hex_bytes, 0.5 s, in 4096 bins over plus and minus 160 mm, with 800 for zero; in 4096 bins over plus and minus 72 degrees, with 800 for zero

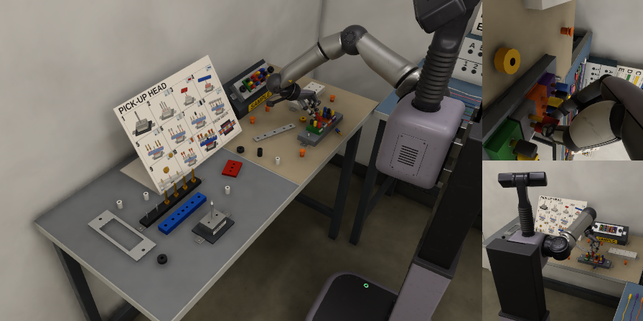R 271 913 1324, 57 72 -39, 60 -4 80, 1, tips 14 29 105, 14 50 106, 6 37 57, -8 35 50. Base. Camera 1833, 0 65 76, 100 0 0

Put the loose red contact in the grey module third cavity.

80C800804800800800FFF800800800800800800800800800800800800800800800
